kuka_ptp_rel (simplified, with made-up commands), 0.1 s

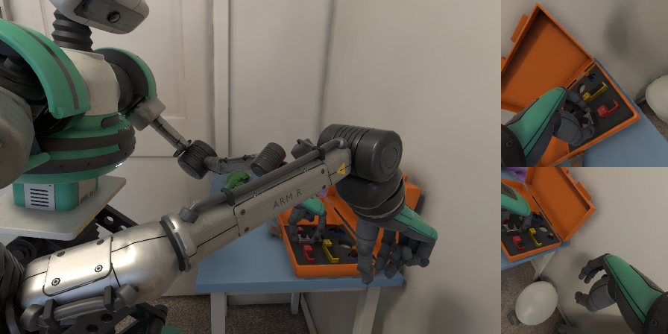R joints 55 61 -42 101 70 -65 4, 564 -272 911, 0 0 -100, 90 44 0, 24, tips 15 27 124, 24 66 125, 7 66 125, -10 41 66, -22 39 60. L joints 49 7 -56 91 3 -94 51, 534 -20 809, -2 14 -99, -100 -3 2, 23, tips 15 -26 124, 24 -63 126, 6 -64 126, -10 -43 56, -22 -42 51. Torso joints 223. Base. Camera 346 -593 1175, 8 95 -31, 100 -8 3

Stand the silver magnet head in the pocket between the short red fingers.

L: PTP_REL {A1 -0.14, A2 0.05, A3 -0.07, A4 0.00, A5 -0.09, A6 0.13, A7 0.08}
L: GRIP(7.9)
